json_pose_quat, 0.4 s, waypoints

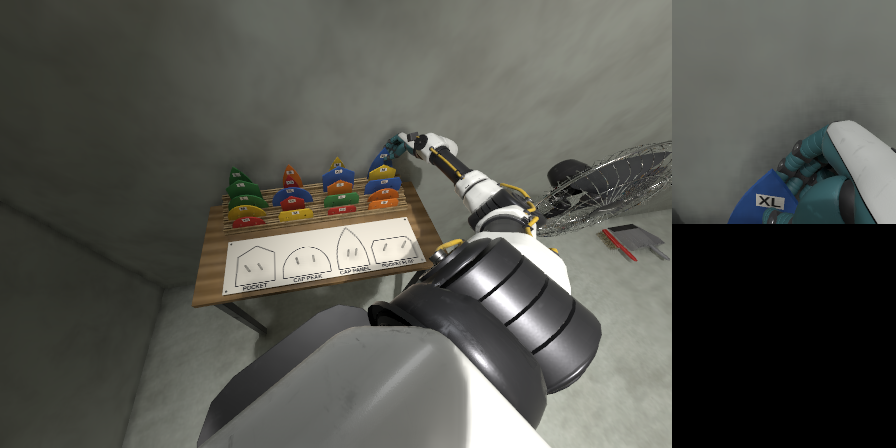R 502 -630 179, 51 35 -78, 77 -59 24, 17, tips 15 31 125, 21 63 125, 4 63 125, -12 64 122, -27 66 109. Base. Head -37 55. Camera 51 -51 727, 46 -34 -82, -60 -80 0
{"arm": {"position": [0.502, -0.630, 0.179], "rotation": [0.034, -0.828, -0.454, -0.328], "gripper": 0.017, "thumb": [0.015, 0.031, 0.125], "index": [0.021, 0.063, 0.125], "middle": [0.004, 0.063, 0.125], "ring": [-0.012, 0.064, 0.122], "little": [-0.027, 0.066, 0.109]}, "base": [0.000, 0.000, 0.000], "head": [-0.645, 0.953]}

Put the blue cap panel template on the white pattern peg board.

{"arm": {"position": [0.509, -0.615, 0.166], "rotation": [0.033, -0.828, -0.454, -0.329], "gripper": 0.018, "middle": [0.004, 0.064, 0.126]}}
